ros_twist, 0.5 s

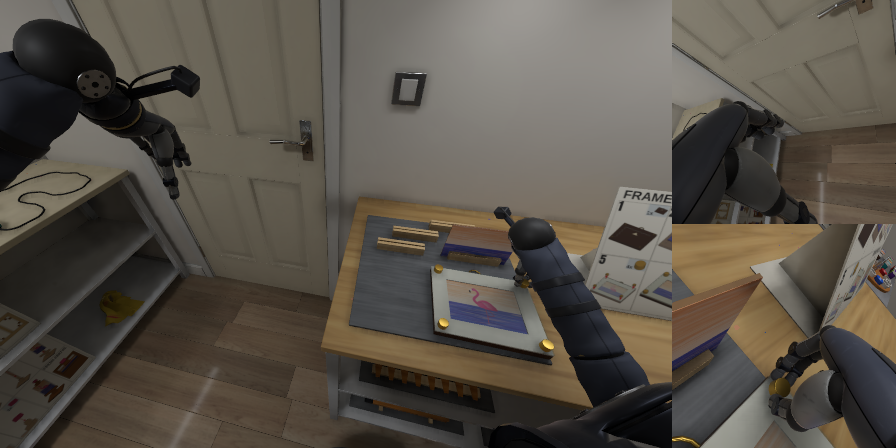R 363 -596 46, 2 0 -100, -16 -99 0, 13, tips 14 32 124, 24 60 125, 5 61 125, -10 42 56, -22 42 51. L 610 142 341, 0 0 -100, -100 0 0, 96, tips 15 12 123, 21 -106 124, 4 -106 125, -13 -107 122, -28 -104 102. Base. Camera 131 -24 585, 72 -21 -67, -28 -96 0

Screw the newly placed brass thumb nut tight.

right_twist: {linear: {x: 0.000, y: 0.001, z: 0.000}, angular: {x: 0.00, y: 0.00, z: -0.09}}
right_gripper: {position: 0.000}
right_thumb: {thumb_x: 0.000, thumb_y: -0.011, thumb_z: 0.005}
right_index: {index_x: 0.001, index_y: 0.004, index_z: 0.001}
right_middle: {middle_x: 0.002, middle_y: 0.004, middle_z: 0.001}
right_ring: {ring_x: 0.000, ring_y: 0.000, ring_z: 0.000}
right_little: {little_x: 0.000, little_y: 0.000, little_z: 0.000}
left_twist: {linear: {x: 0.000, y: 0.000, z: 0.000}, angular: {x: 0.00, y: 0.00, z: 0.00}}
left_gripper: {position: 0.096}
left_thumb: {thumb_x: 0.000, thumb_y: 0.000, thumb_z: 0.000}
left_index: {index_x: 0.000, index_y: 0.000, index_z: 0.000}
left_middle: {middle_x: 0.000, middle_y: 0.000, middle_z: 0.000}
left_ring: {ring_x: 0.000, ring_y: 0.000, ring_z: 0.000}
left_little: {little_x: 0.000, little_y: 0.000, little_z: 0.000}
cmd_vel: {linear: {x: 0.000, y: 0.000}, angular: {z: 0.000}}
